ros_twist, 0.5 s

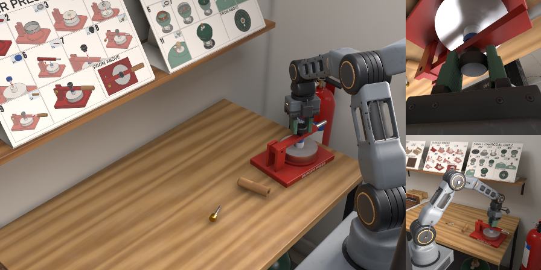R 454 -241 121, -11 9 -99, -58 -81 0, 36. Base. Camera -263 987 1068, 55 -60 -57, -74 -68 0

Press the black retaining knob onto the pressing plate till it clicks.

twist: {linear: {x: -0.002, y: 0.002, z: 0.024}, angular: {x: 0.00, y: 0.00, z: 0.00}}
gripper: {position: 0.000}
cmd_vel: {linear: {x: 0.000, y: 0.000}, angular: {z: 0.000}}
